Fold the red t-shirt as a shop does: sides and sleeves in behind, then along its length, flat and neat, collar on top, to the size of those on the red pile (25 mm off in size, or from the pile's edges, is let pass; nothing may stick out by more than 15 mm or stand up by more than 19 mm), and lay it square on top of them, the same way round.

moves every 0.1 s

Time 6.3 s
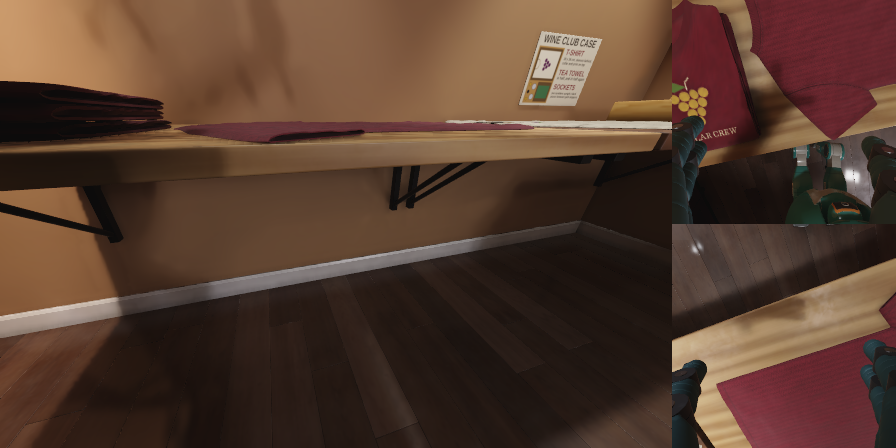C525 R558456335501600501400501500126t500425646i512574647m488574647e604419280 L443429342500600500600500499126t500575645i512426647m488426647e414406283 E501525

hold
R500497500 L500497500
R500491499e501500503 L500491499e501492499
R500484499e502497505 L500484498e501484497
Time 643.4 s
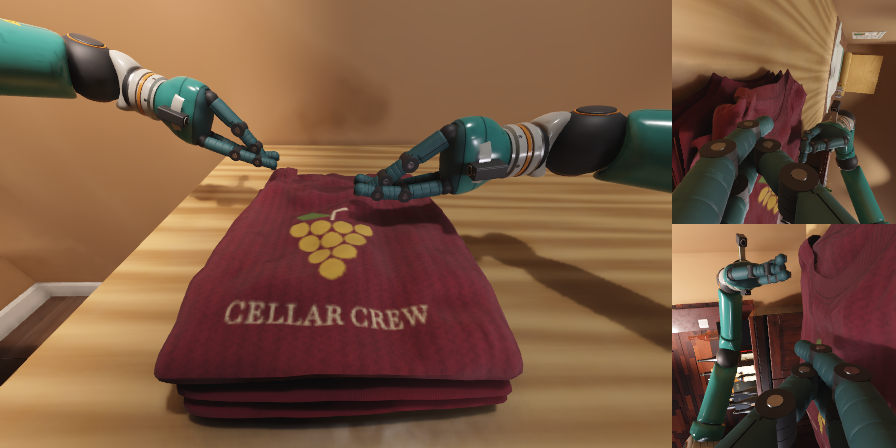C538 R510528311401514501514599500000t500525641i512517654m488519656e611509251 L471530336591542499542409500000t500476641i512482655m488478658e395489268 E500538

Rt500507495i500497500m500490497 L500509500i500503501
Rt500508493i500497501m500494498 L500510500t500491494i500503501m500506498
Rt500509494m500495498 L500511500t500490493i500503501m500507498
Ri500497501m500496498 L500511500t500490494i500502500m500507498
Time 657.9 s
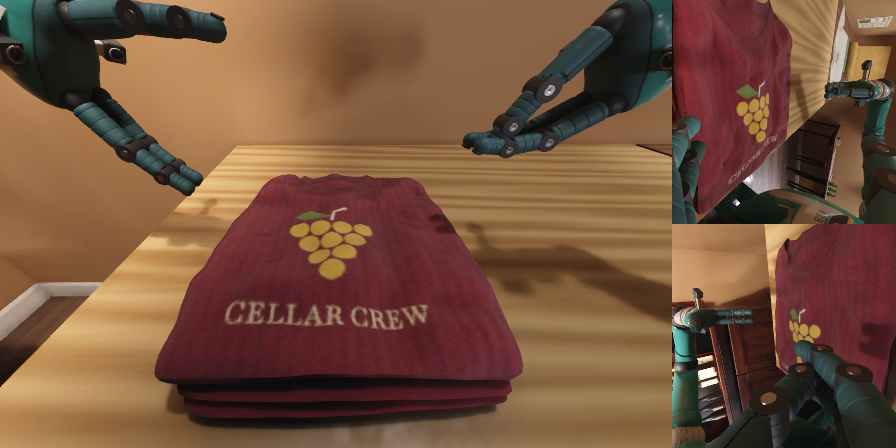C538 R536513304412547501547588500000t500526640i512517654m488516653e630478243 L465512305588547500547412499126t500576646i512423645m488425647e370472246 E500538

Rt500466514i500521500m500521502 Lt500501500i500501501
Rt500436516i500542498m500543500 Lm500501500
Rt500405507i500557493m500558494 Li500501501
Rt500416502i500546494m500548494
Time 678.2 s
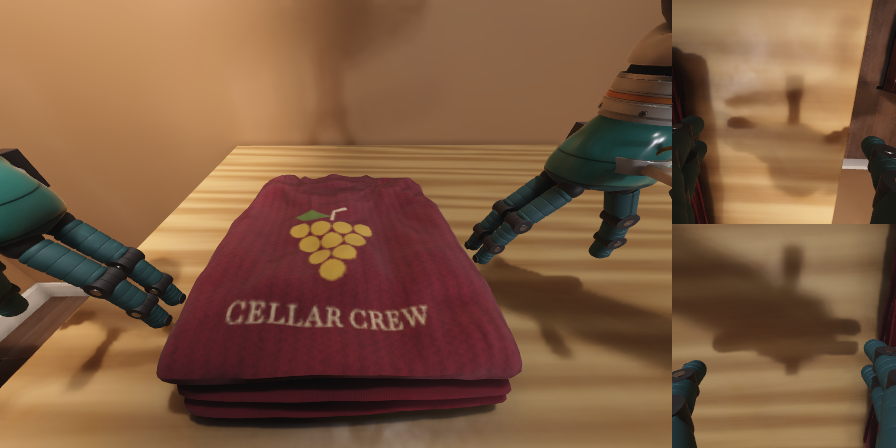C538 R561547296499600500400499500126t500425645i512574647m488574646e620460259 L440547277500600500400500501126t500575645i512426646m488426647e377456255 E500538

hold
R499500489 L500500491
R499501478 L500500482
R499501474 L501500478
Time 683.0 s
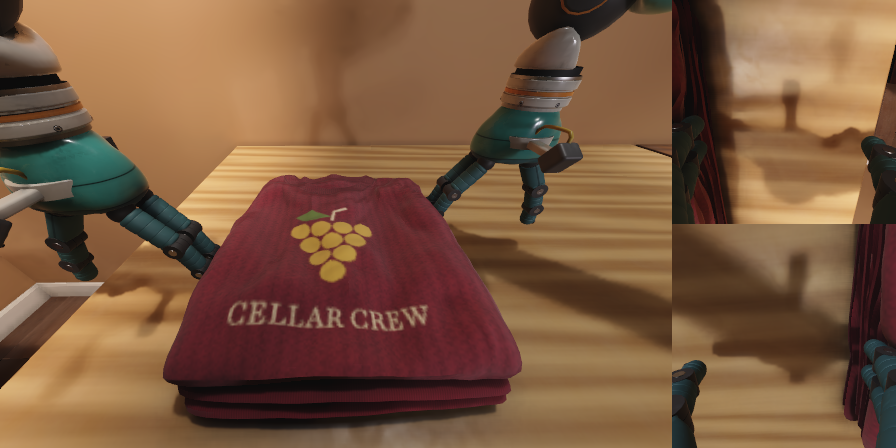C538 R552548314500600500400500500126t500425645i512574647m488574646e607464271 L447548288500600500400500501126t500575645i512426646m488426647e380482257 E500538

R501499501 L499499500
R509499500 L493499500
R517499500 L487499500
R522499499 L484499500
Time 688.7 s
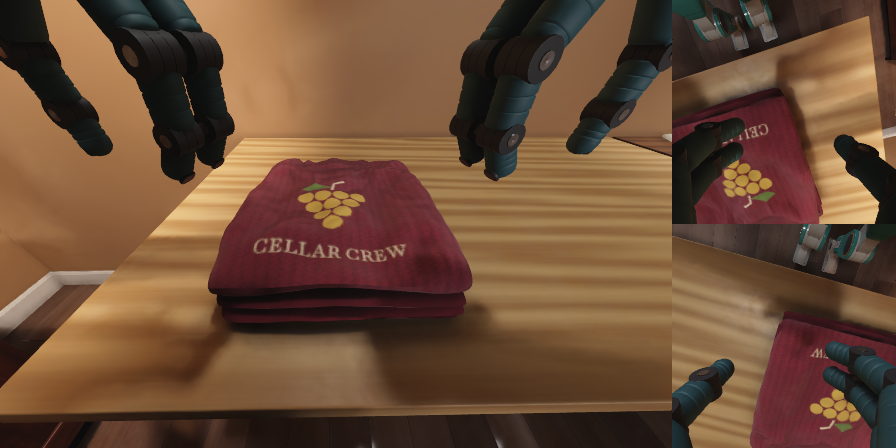C538 R533512285501600500405500468073t500450646i512540647m488539647e606444269 L468512284500600500406500533073t500550646i512461647m488459647e395465273 E500538

R497508506500501500500t500509500i500488500m500488500 L505507505t500491500i500512500m500512500
R497508506t500509500i500488500m500488500 L505508505t500491500i500512500m500512500
R497508506t500510500i500488500m500488500 L505509504500499500500t500491500i500512500m500512500
R497508506500501500500t500512500i500488500m500487500 L505508504t500488500i500512500m500512500
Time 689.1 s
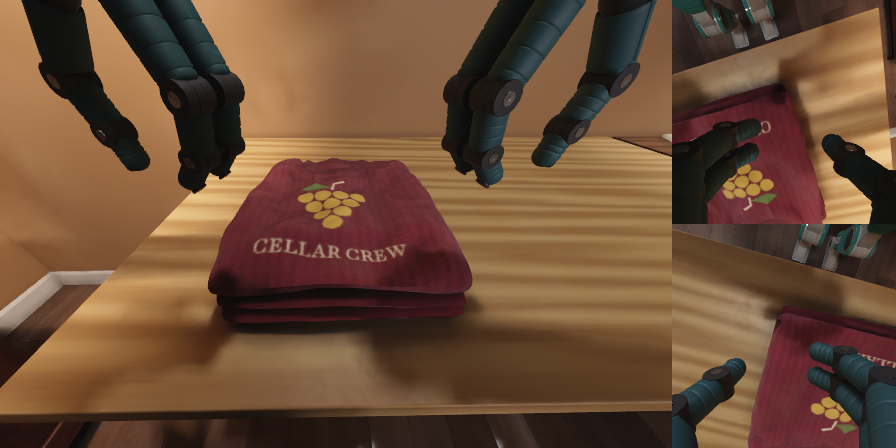C538 R532515288500600500405500469049t500461646i512527647m488526647e604446271 L470516286500600500405500532049t500540646i512475647m488473647e397468274 E500538

R496509506t500512500i500489500m500493500 L506508505t500488500i500505500m500512500
R496509507t500512500i500495500m500494500 L506509505501499500500t500488500i500506500m500505500
R497508507501501500500t500512500i500495500m500496500 L506509505t500487500i500504500m500505500
R497508506t500512500 L506508504500499500500i500501500m500501500
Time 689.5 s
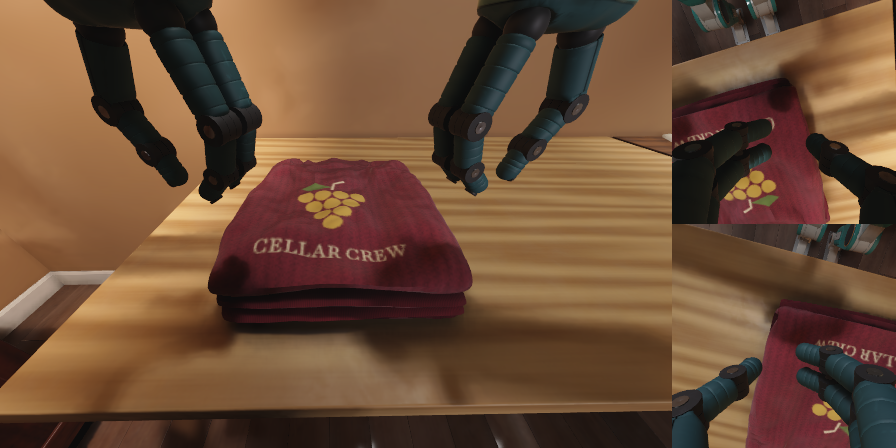C538 R531519291501600500405501470026t500475646i512518647m488517647e602448273 L472519288500600500405500531026t500525646i512483647m488482647e400470276 E500538

R496509507500501500500t500506498i500493498m500493498 L505508505t500493498i500507498m500508498
R496509507t500503500i500499500m500499500 L505508505500499500500t500496500i500501500m500501500
R497508507500501500500t500505499i500496499m500496499 L506509505t500494498i500505499m500504499
R497508506t500512496i500493497m500493497 L506509504500499499500t500488496i500508497m500508497
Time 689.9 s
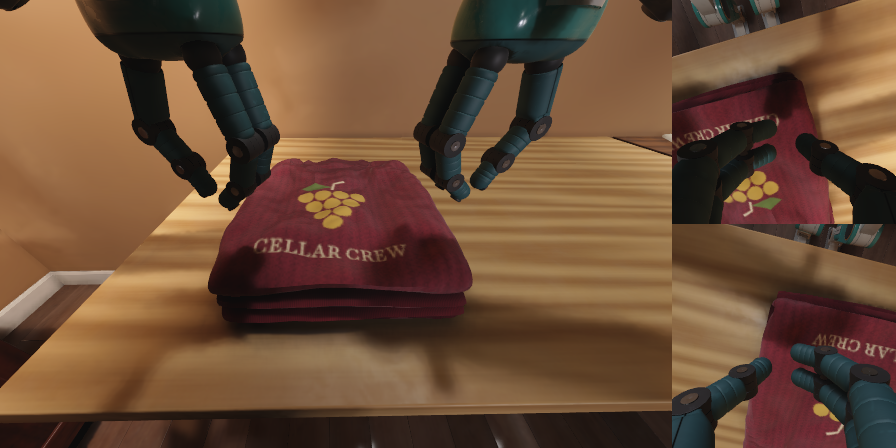C538 R529523294501600500404501472015t500482645i512514646m488513646e600451275 L475523291499600500404500530015t500518645i512486646m488486646e402472277 E500538

R497508506t500501500i500501500m500501500 L505508504t500499500i500501500m500501500
R497508507500501500500t500498501m500504501 L505507505500499500500i500497501m500497501
R497508506 L505507505
R497508506i500503501 L505507504
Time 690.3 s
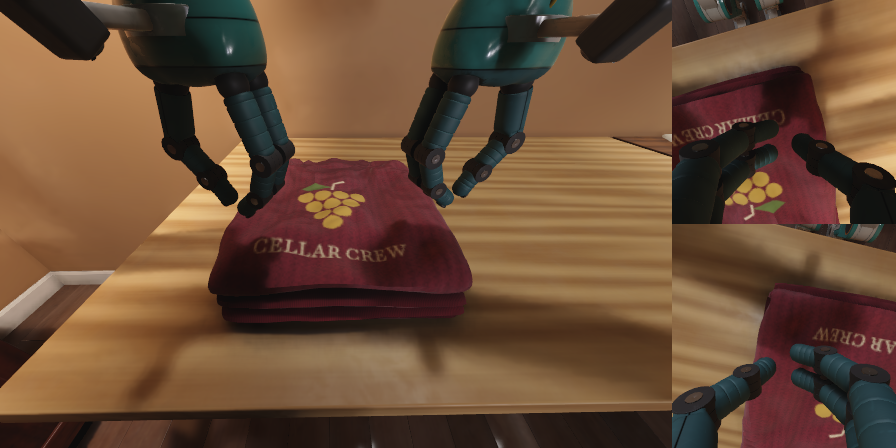C538 R527527297501600500404501473013t500484645i512514646m488514646e598453276 L477526293500600500404500528012t500516645i512487646m488487646e404474278 E500538

R497507505 L505508503500499500500
R497507505500501501500 L504507503
R497506505 L504506504
R497506505 L504506504
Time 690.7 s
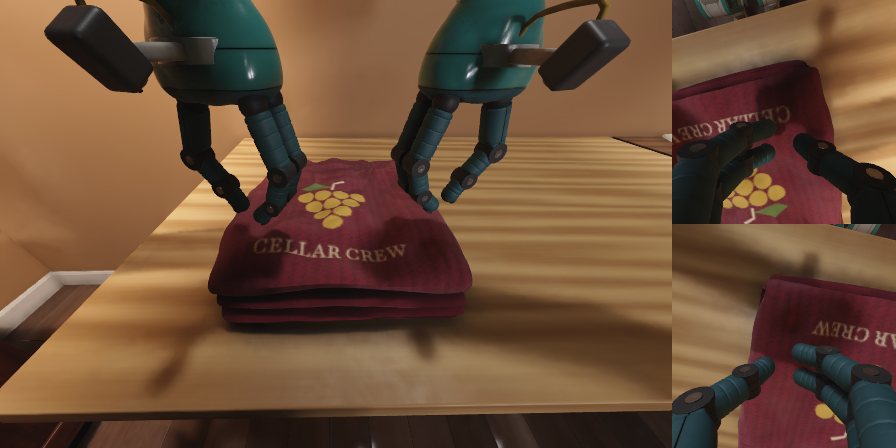C538 R526530299500600500404500473014t500484645i512515646m488515647e596455277 L479529294500600500404500527014t500516645i512485646m488485647e406476278 E500538

R498506505 L504506503500499500500
R498505504500501500500 L504505503
R498504503 L503505503
R498504503 L502504502
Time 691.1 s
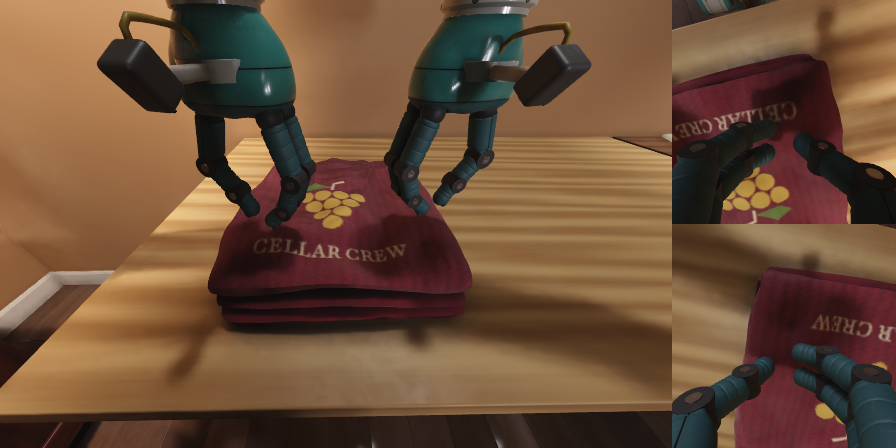C538 R525532301500600500403500474014t500484645i512515646m488515647e595457278 L481532296500600500404500527014t500516645i512485646m488485647e408477279 E500538

R499504503 L502504502
hold
R500501501
hold
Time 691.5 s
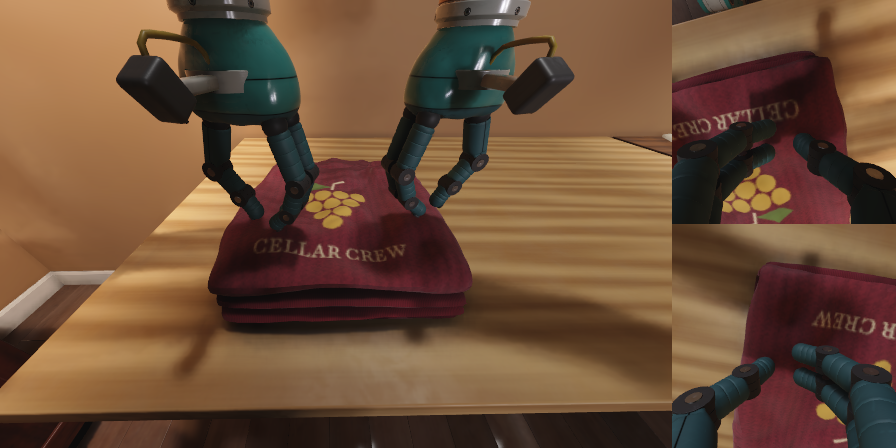C538 R525533302500600500403500474014t500484645i512515646m488515647e594458278 L481533296500600500404500527014t500516645i512485646m488485647e409478279 E500538

hold
R500505499 L500505500
R500510499 L500510500
R500512500 L501513500
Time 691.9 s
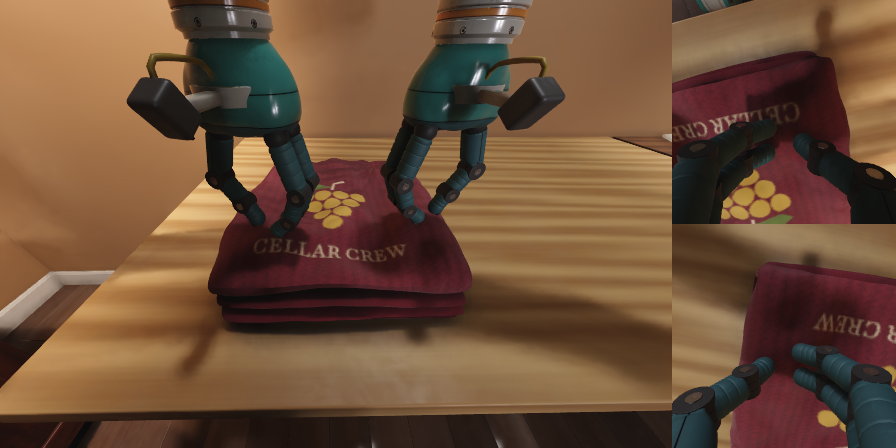C538 R525536301500600499403500474014t500484645i512515646m488515647e594459279 L481536296500600500404500527014t500516645i512485646m488485647e409479279 E500538

R500511501 L501512500
R500511500 L500512500
R500511500 L499512500
R500511500 L500513500
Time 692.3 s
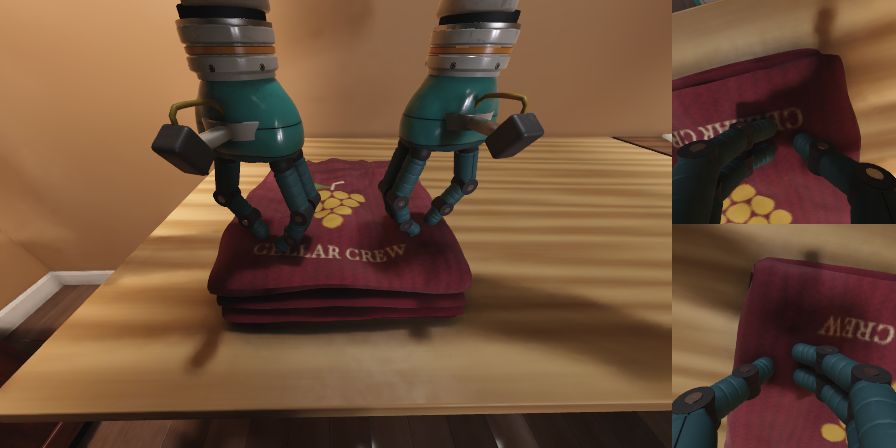C538 R525540302500600500403500474014t500484645i512515646m488515647e594462279 L481541296500600500404500527014t500516645i512485646m488485647e409482278 E500538

R500512500e497502501 L500513500
R500512500e497502502 L500512500
R500510500e498505501 L500511500m500499500
R500507500 L500508499
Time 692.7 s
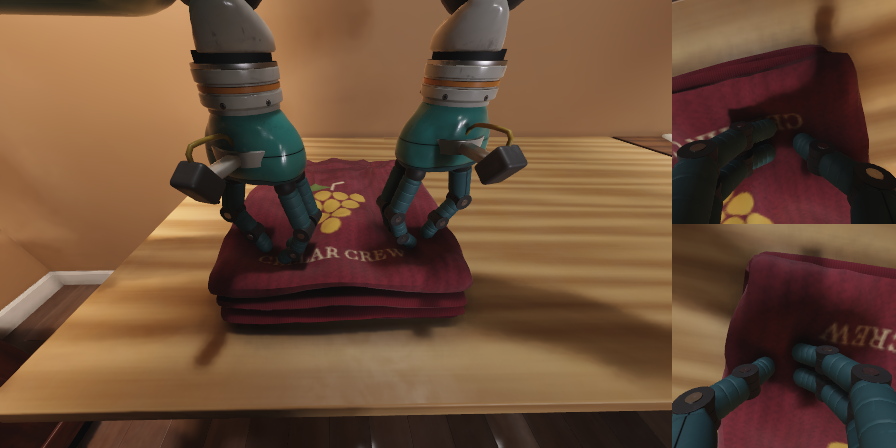C538 R525545302500600499403499474014t500484645i512515646m488515646e593464279 L481546296500600500404500527014t500516645i512485646m488486646e409485278 E500538

hold
R500501499500500499500 Lt500500501i500499500
L500502500m500498501
hold
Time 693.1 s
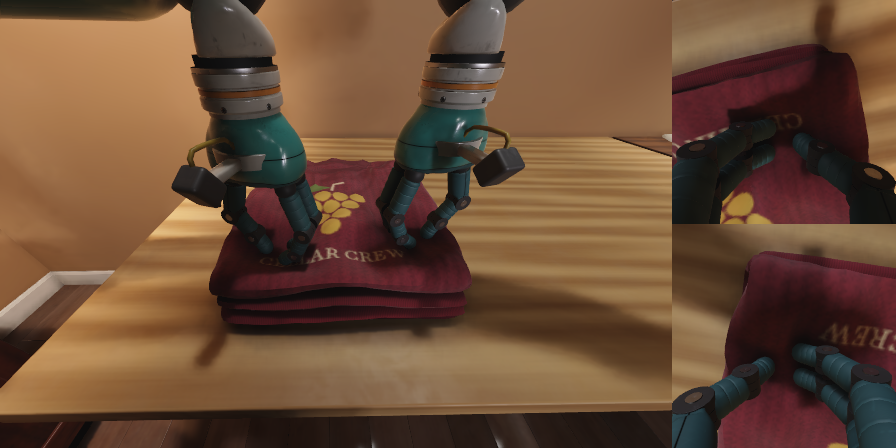C538 R525545302500600500403500474014t500484645i512515646m488515646e592464280 L481546296500600500404500527014t500516646i512485646m488485646e409485278 E500538

Ri500501501 L500501500
Rt500500501
hold
Lt500501500
hold
Ri500501500 Li500499501
hold
Lt500501500
R500498501 L500498500m500498501
R500493501t500499499 L500492500
R500489501 L499487501
